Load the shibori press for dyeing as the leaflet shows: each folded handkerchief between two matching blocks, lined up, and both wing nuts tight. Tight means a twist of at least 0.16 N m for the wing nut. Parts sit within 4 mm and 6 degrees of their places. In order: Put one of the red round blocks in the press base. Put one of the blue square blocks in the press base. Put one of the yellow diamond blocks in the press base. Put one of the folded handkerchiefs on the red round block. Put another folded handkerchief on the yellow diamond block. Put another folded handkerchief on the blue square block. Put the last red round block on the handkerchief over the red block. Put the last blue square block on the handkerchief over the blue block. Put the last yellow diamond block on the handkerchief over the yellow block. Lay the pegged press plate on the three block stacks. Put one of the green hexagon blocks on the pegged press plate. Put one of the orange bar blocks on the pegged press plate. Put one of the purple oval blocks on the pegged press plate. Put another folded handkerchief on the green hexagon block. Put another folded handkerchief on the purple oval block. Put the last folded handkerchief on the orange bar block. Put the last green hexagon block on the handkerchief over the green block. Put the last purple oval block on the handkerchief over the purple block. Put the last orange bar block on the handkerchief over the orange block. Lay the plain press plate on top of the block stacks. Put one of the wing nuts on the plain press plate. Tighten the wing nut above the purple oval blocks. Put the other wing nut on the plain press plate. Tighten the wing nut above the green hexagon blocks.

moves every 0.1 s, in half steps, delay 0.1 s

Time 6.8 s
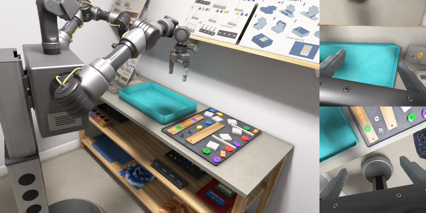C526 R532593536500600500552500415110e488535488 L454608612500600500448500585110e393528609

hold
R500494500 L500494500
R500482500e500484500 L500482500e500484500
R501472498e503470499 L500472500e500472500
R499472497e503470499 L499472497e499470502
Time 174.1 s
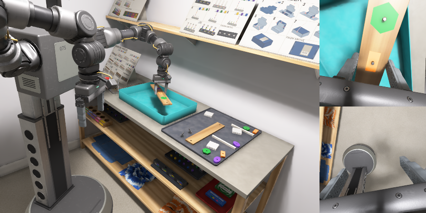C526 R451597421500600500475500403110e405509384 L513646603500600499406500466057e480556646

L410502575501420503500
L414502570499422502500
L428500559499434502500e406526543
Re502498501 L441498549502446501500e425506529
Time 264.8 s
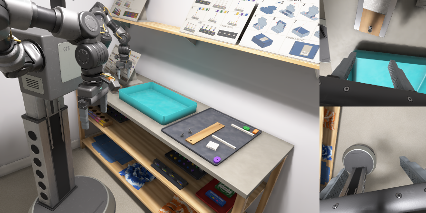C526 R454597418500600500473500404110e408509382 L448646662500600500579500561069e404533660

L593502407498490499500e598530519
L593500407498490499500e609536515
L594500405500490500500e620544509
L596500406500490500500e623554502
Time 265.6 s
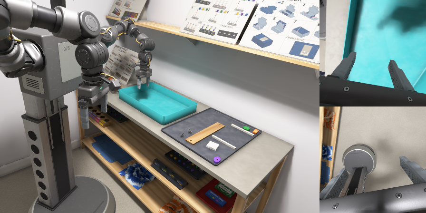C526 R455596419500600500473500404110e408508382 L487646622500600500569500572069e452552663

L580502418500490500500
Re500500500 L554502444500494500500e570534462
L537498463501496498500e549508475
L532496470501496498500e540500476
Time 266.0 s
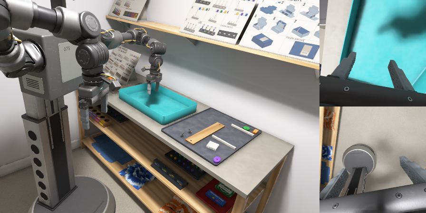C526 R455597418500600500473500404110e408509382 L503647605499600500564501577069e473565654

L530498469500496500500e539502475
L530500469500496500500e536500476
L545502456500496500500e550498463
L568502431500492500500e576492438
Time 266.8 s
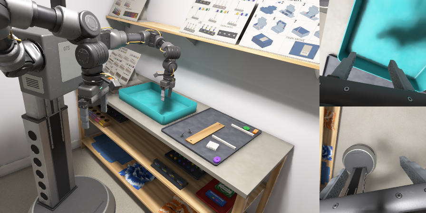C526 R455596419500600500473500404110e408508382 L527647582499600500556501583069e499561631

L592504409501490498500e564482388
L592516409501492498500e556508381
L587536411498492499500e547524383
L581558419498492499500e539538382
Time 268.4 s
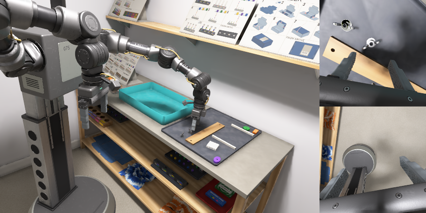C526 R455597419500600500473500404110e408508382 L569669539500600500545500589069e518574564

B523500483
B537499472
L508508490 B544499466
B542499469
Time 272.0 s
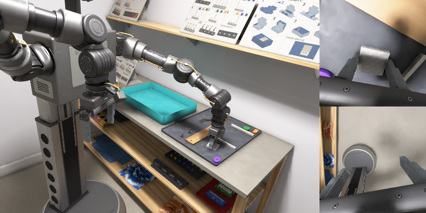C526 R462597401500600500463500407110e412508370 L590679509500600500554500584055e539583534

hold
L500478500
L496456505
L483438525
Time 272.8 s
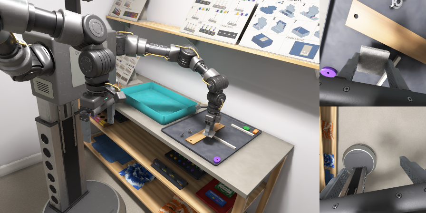C526 R462597401500600500463500407110e412508370 L582662520501600500556499583055e545569557

L423458602499508502500
L423462600501510503500
L425462603501510503500e458474621
L425464603501510503500e450474614
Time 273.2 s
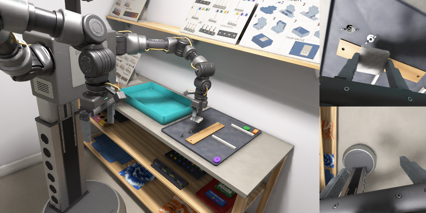C526 R462597401500600500463500407110e412508370 L566654541501600500561499579055e540562587

L421466606501510503500
L421474606501510503500
L421484606499512502500
L421492606499512502500
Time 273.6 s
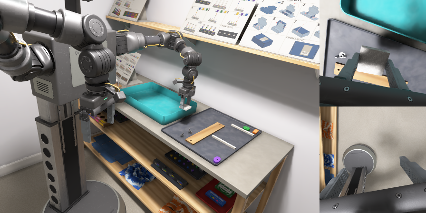C526 R462597401500600500463500407110e412508370 L550647563501600500567500575055e528559612

L423496607501512503500
L423500607502512501500
L422500604502512501500
L419502605500514500500
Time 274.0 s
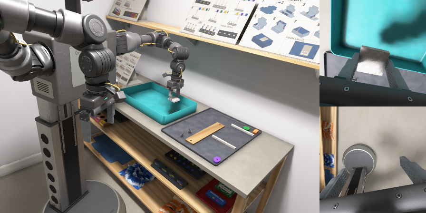C526 R462597401500600500463500407110e412508370 L534646586500600500573500568055e507562633

L421502606500514500500e370506567
L422502604500512500500e374482553
Re502496501 L421500606502512501500e375452539
L424498605502512501500e383432525
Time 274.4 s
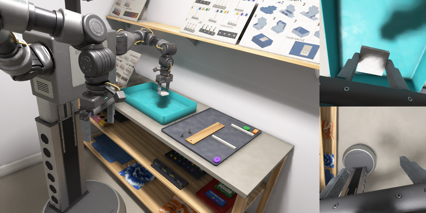C526 R462596402500600500463500407110e412508370 L518647609500600499579500561055e480563648

L423498607502512501500e383434516
L426496605500510500500e384456508
L424498605500510500500e389472501
L423500607500510500500e391480496
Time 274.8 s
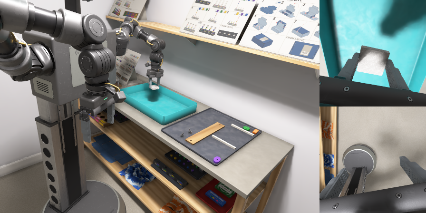C526 R462596401500600500463500407110e412508370 L502646631500600500584500554055e455551652

L424502605500510500500
L425500603500510500500
L423500602502510501500
L422500604503508499500e441492486
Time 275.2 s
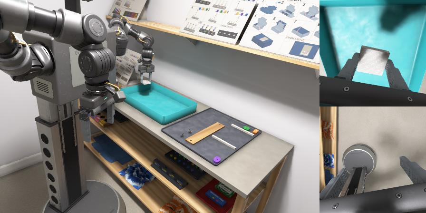C526 R462596401500600500463500407110e411508370 L485646654500600499588500547055e435546650

L424500605501506498500e457494489
L426500599e469498491
L434498591502502501500
L453498567
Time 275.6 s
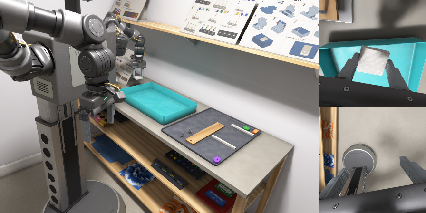C526 R462597401500600500463500407110e412508370 L469647675501600499590500544055e425545648

L468498545
L484500522
hold
hold
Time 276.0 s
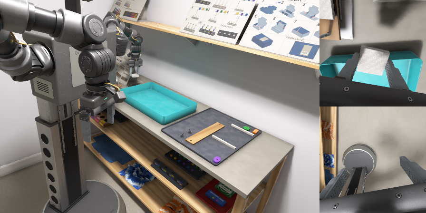C526 R462597401500600500463500407110e412508370 L464646684500600500590500544055e425545648

hold
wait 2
B499500501
B491500507
B476500519
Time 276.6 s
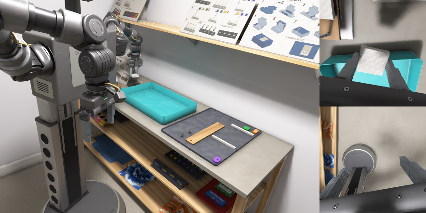C526 R462597402500600500463500407110e411508370 L463646684500600500590500544055e425545648

L492500503 B461499532
R488494508 B452498541
B451498541
B457498534
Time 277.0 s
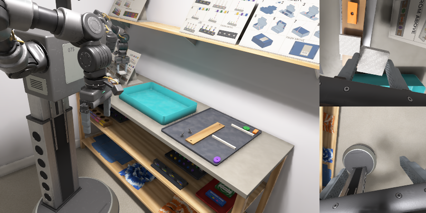C526 R456596416500600500471500404110e409508378 L431646697500600500585500552055e401544656

B470499524
B487499511
L511496494
hold
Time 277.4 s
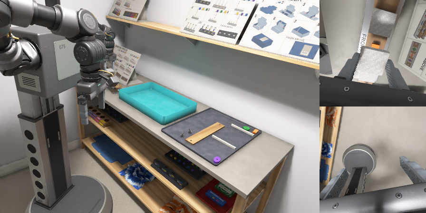C526 R452596424501600500477500403110e408508385 L410646703501600500582499557055e378545661

hold
L495502502
hold
hold
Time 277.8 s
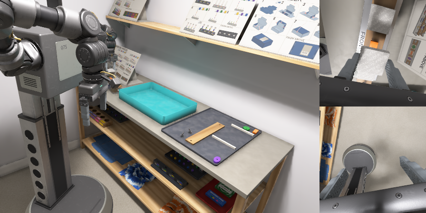C526 R453597424500600500477500403110e408508385 L412647703500600500582500557055e379545661

hold
hold
hold
hold
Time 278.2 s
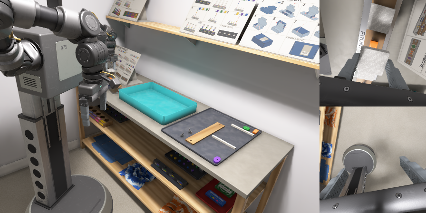C526 R453597423500600500477500403110e407508385 L412646703500600500582500557055e379545661

L497518501 B500500500
L499540502
L500558504500502500500
L500564504
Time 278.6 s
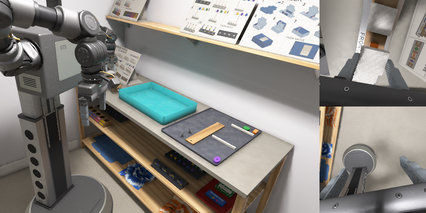C526 R453597423500600500477500403110e407508385 L412652703500600500582500557055e380548662

L499552502
L500532500
L498514499
hold
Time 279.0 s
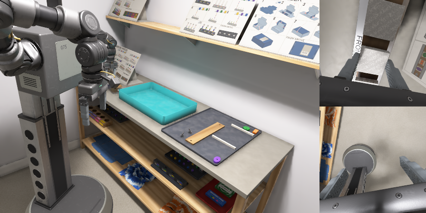C526 R453597424500600500477500403110e407508385 L412662704500600500583500556055e382555664

hold
hold
L500500500
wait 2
L501498498500500500511
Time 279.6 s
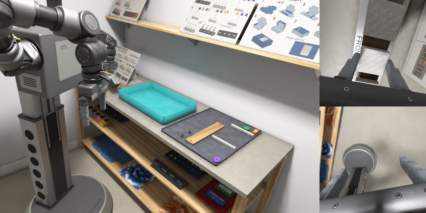C526 R453597423500600500477500403110e407508385 L412662704500600500583500556055e382555664

hold
L500500500
hold
L500498500
L500482500
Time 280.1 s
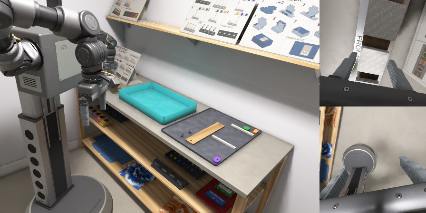C526 R453597423500600500477500403110e407508385 L412662703500600500583500556066e382555664

L499462497
L500442485500502500500
L501430466500504500482
L501446440500506500500
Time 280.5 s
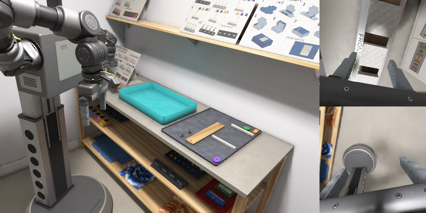C526 R453597424500600500477500403110e407508385 L412655702500600500583500556066e380550662

L504470424500508500500e471452475
L503488430e490452483
L503496451498502499500e502460490
L502500475e503482497
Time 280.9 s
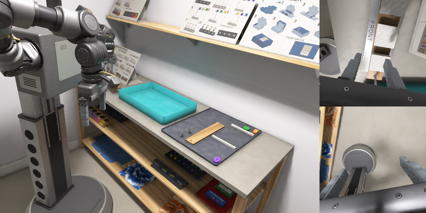C526 R453597423500600500477500403110e407508385 L412646689500600501586500552048e375539658

Le501492498
hold
hold
hold
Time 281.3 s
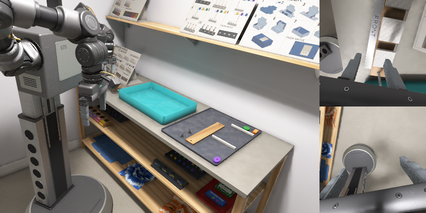C526 R453597423500600500477500403110e407508385 L413647685500600500586500552048e375536657

hold
hold
hold
B502500499
B508500494
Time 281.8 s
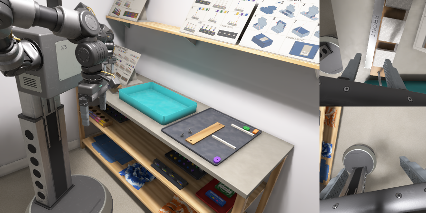C526 R453597423500600500477500403110e407508385 L413646685500600500586500552048e375536657

B518500487
B528500480
B537499474
L509498495 B545499468
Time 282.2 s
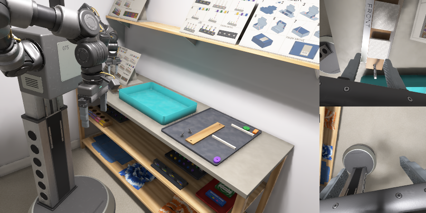C526 R455596419501600500473500404110e409508381 L424647682501600500587499549048e386536654

R502502496 B551498463
L501500498 B558498459
B562498456
B567497453
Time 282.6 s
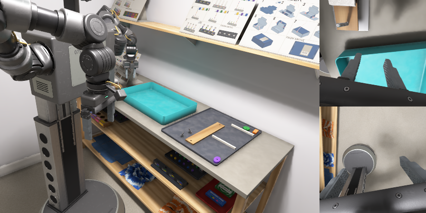C526 R463596402500600500463500407110e413508370 L462647667500600500592500539048e421536644

L503498497 B569497449
B571497449
B570497450
B568497450
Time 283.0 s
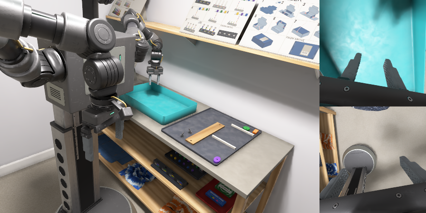C526 R472597378500600500450500414110e417508354 L509647640500600500597500525048e465536624

B565497453
B560497457
B554498461
B548498467
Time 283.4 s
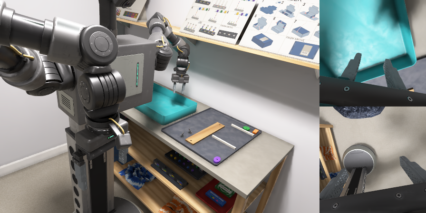C526 R476597354500600500438500422110e418508338 L551647608500600500599500511048e505536599

B540499472
B531499478
L496500505 B523499484
R498498504 L496500505 B513499491
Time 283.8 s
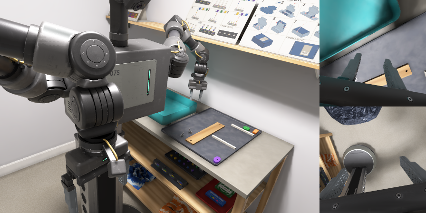C526 R477597338500600500431500427110e418508328 L574646585500600500600500502048e527536580

hold
hold
hold
hold
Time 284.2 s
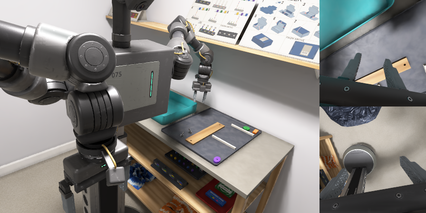C526 R477597336500600500430500428110e418508326 L577646581500600500600500501048e530536576

hold
hold
hold
hold
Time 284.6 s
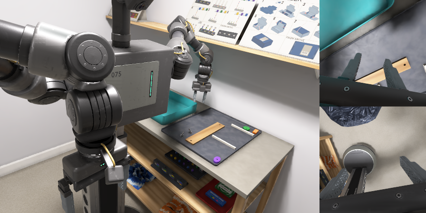C526 R477597336500600500430500429110e418508326 L577646581500600500600500500048e530536576

L514514497e522498498 B500500500
L532530492e551506497
L557552487
L576568484
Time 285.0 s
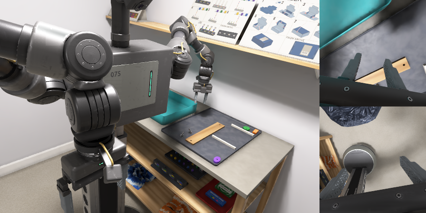C526 R476597336500600500430500429110e418508326 L580649581500600500600500500048e536536576

L591576479
L598574478500502500500
L610554475
L618530471
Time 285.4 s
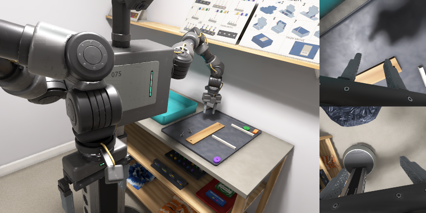C526 R477597336500600500430500429110e418508326 L598665577500600499600500500048e555550574

L623510471
L627502471501502498500
L624500472
L623500471
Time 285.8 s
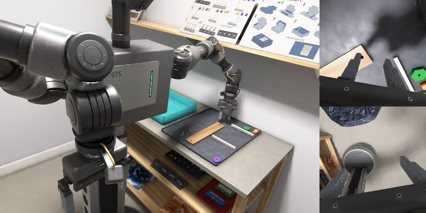C526 R477597336500600500430500429110e418508326 L624669570500600499600500499048e577558564

L617500473
L610498476
L584498481
L554500486
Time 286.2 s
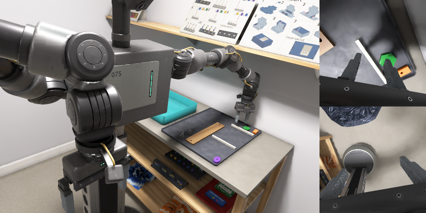C526 R477597336500600500430500429110e418508326 L649669565500600499600500499048e597565547

L524500495
hold
hold
hold
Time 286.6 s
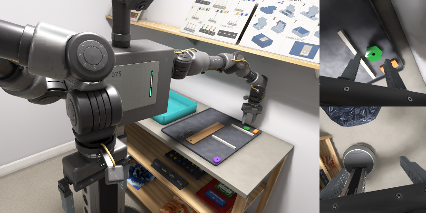C526 R477597336500600500430500429110e418508326 L656669563500600500600500499048e603568539

hold
L504512500
L504526500502500501500
L503538499
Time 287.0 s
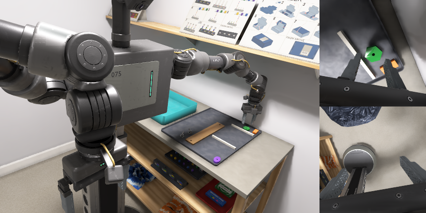C526 R477597336500600500430500429110e418508326 L657670563500600500600500499048e603569539

L503540499
L500532500
L499520502
L500510500e498514499
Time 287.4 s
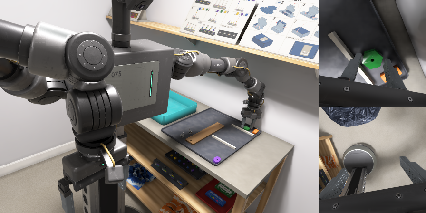C526 R477597336500600500430500429110e418508326 L657677562500600500600500499048e605573535

hold
hold
L500498500500500500485
hold
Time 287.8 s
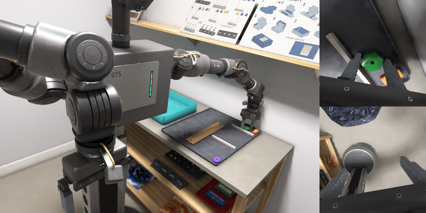C526 R477597336500600500430500429110e418508326 L657679563500600500600500499048e605575535

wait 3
L500500500500500500492
hold
hold
L500480500
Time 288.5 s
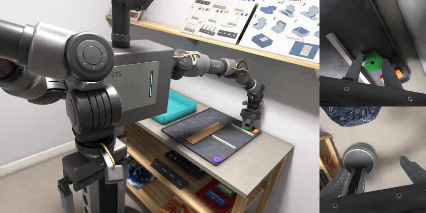C526 R477597336500600500430500429110e418508326 L657679563500600500600500499039e605575535

L498458499
L480450500
L455454503
L423466507
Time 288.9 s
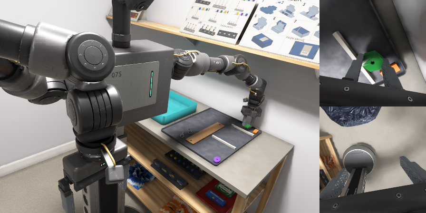C526 R477597336500600500430500429110e418508326 L656672563500600501600500499039e603569539

L394476510
L378482512498498499500
L370482511
L371482509497496501500
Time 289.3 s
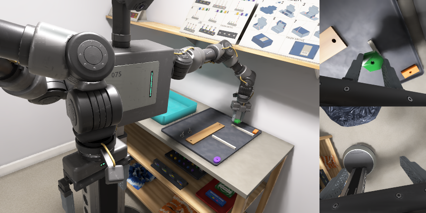C526 R477597336500600500430500429110e418508326 L636666565501600501600499499039e586557557

L368482510
L368482510499496502500
L374482512
L381476515
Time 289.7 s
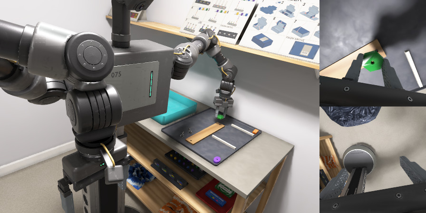C526 R477597336500600500430500429110e418508326 L608663567501600501600499501039e566547569

L396468520499498502500
L414450529
L431438536
L450444531498498499500
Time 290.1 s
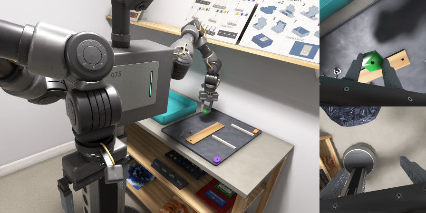C526 R477597336500600500430500429110e418508326 L586655572500600501600500503039e547536574

L467460523e469458491
L484482513e495474491
L496496505e504490495
Le503500499
